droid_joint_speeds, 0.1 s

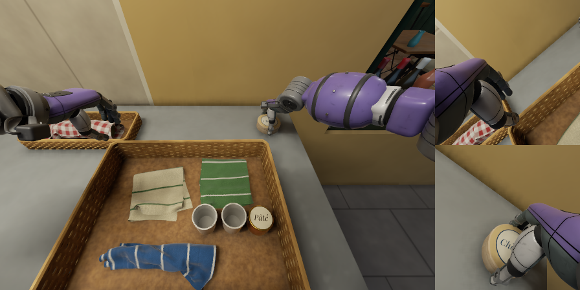R joints 113 36 -104 71 60 -44 53, 681 -198 23, -1 0 -100, 100 1 -1, 84, tips 15 -1 125, 21 98 126, 4 98 125, -12 96 122. L joints 99 87 -68 136 55 -53 48, 473 261 193, 24 -5 -97, -95 20 -24, 34, tips 15 -23 124, 21 -71 126, 4 -71 126, -12 -72 122. Torso joints 389. Base. Head 0 49. Camera 178 0 466, 66 0 -75, 0 -100 0

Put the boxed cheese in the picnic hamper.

[0.05, 0.03, 0.03, 0.06, 0.03, -0.07, -0.03, 0.28, 0.000, 0.000, 0.000, 0.000, 0.000, 0.000, 0.000, 0.000, 0.000, 0.000, 0.000, 0.000, 0.00, 0.00, 0.00, 0.00, 0.00, 0.00, 0.00, 0.65, 0.000, 0.000, 0.000, 0.000, 0.000, 0.000, 0.000, 0.000, 0.000, 0.000, 0.000, 0.000, 0.000, 0.000, 0.000, 0.00, 0.00, 0.00]
